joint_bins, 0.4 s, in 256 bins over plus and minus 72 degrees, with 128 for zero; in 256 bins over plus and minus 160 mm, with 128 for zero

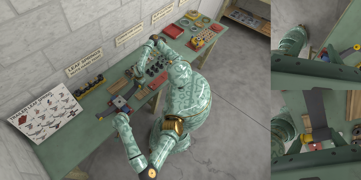R joints 119 35 -105 124 127 -94 54, 402 -118 141, 0 0 -100, 87 -50 0, 76. L joints 149 72 -117 125 -110 120 -95, 384 327 246, 1 0 -100, 96 -27 1, 70. Torso joints 250. Base. Camera 225 606 1268, 14 -51 -85, -96 -27 0

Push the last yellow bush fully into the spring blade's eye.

128 129 128 127 128 128 127 144 128 128 128 128 128 128 128 162 128 128 128 128
